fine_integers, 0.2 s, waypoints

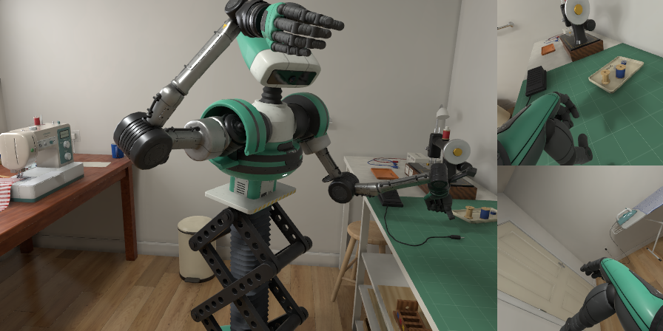R 425 -420 621, 94 27 -20, 25 -96 -9, 96, tips 15 -12 123, 21 106 124, 4 106 125, -13 107 122, -28 104 102. L 523 413 53, 33 18 -93, 48 -88 0, 18, tips 17 -24 106, 17 -70 108, 6 -44 74, -10 -40 66, -22 -39 60. Base. Camera 712 -1035 555, -57 78 -25, 81 59 1
42537,-42046,62085,-22565,-2083,-18227,9600,1496,-1203,12307,2111,10564,12424,395,10632,12533,-1254,10667,12163,-2813,10436,10223,52344,41319,5294,-29000,-7386,-5590,1814,1701,-2373,10615,1734,-7021,10758,628,-4351,7433,-998,-4043,6642,-2155,-3874,5963,0,0,0

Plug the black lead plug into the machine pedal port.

42523,-42046,62095,-22555,-2090,-18227,9600,1492,-1200,12307,2113,10562,12425,393,10631,12533,-1256,10666,12164,-2815,10434,10224,55536,36809,4162,-29054,-7357,-5640,1829,1695,-2371,10615,1732,-7026,10753,628,-4403,7422,-1003,-4051,6644,-2129,-3867,5964,15,-21,-1
